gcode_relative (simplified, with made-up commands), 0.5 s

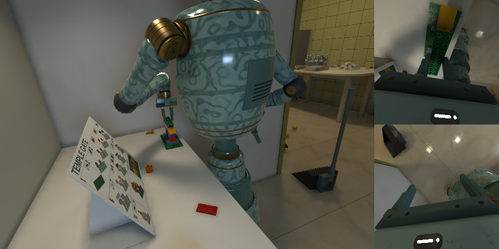R 26 -335 732, -34 -30 -89, -62 78 -3, 110. L 333 78 894, -14 8 -99, -41 -91 -1, 31. Base. Camera -492 624 1240, 72 -59 -37, -66 -75 -8

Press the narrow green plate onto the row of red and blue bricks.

T2 G91 G1 X0.3 Y-0.2 Z-13.4 A0.6 B-0.2 C0.0 S20.8
